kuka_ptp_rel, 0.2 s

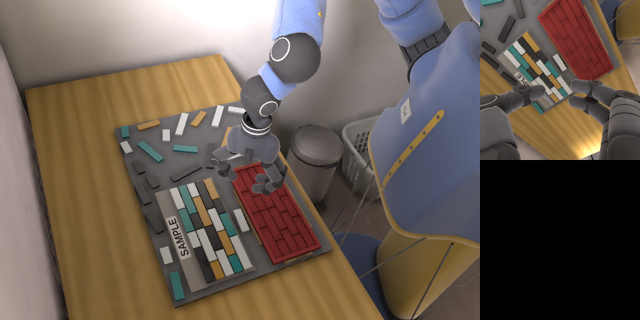R joints 136 4 -113 112 -54 36 38, 574 163 211, -1 0 -100, -95 31 1, 39, tips 0 -36 161, 15 26 160, -15 26 160. Torso joints 594. Base. Camera 683 786 1033, -9 -64 -76, -100 3 9

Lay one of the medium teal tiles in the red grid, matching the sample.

PTP_REL {A1 -0.11, A2 0.84, A3 -2.71, A4 0.70, A5 1.22, A6 -0.82, A7 -9.91}
GRIP(29.3)
SET_thumb({thumb_x 0.0, thumb_y 2.4, thumb_z -0.3})
SET_index({index_x 0.0, index_y -1.3, index_z -0.2})
SET_middle({middle_x 0.0, middle_y -1.4, middle_z -0.2})
